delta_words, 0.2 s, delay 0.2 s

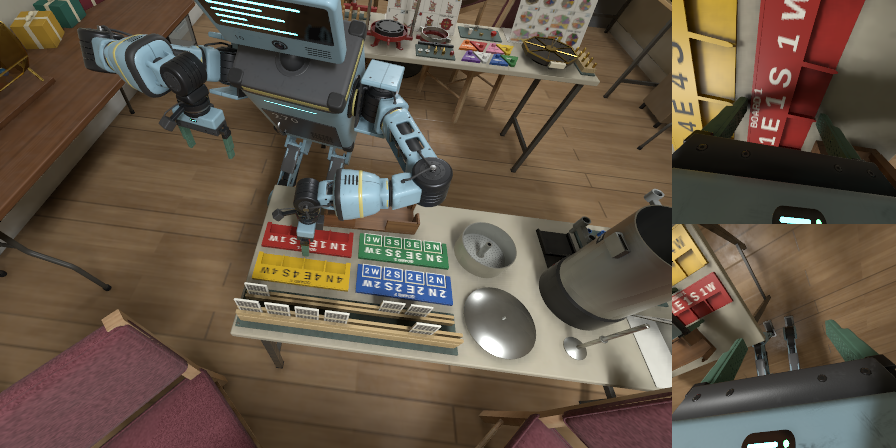R -305 591 637, 0 100 0, -95 0 30, 110. L -34 818 498, 0 100 0, 11 0 99, 97. Base. Camera 833, 5 83 56, 100 -6 0

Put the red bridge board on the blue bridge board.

R right 0 L down 1 tipaway 0 close 17
